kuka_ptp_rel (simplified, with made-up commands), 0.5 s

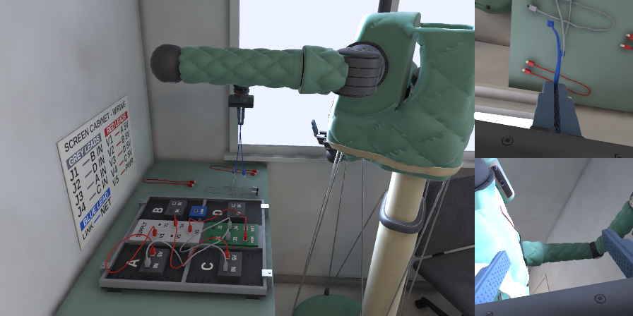R joints -45 29 -11 130 -8 77 58, 245 -190 1177, 20 47 86, 98 -15 -14, 110. L joints 92 26 -105 119 85 -77 -154, 593 -38 1170, 0 0 -100, 92 39 1, 3. Torso joints 936. Base. Camera -108 1272 1664, 44 -80 -41, -88 -48 1

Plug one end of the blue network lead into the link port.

R: PTP_REL {A1 0.03, A2 -0.03, A3 -0.07, A4 0.04, A5 -0.09, A6 -0.09, A7 -0.02}
L: PTP_REL {A1 0.95, A2 -2.46, A3 1.81, A4 0.71, A5 1.71, A6 -1.39, A7 2.88}
L: GRIP(0.0)
